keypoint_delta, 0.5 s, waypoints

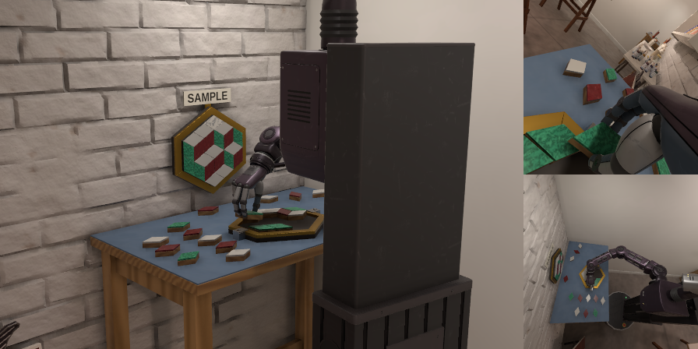R -35 429 1542, -9 99 -10, -64 -13 -76, 32, tips 13 15 105, 20 60 105, 5 60 105, -9 35 50, -18 34 46. Base. Camera 494, 0 21 98, 100 0 0

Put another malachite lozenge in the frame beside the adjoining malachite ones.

R509508521491498486502501514t501507499i500496499m500497499r500500500l500500500 B500500500
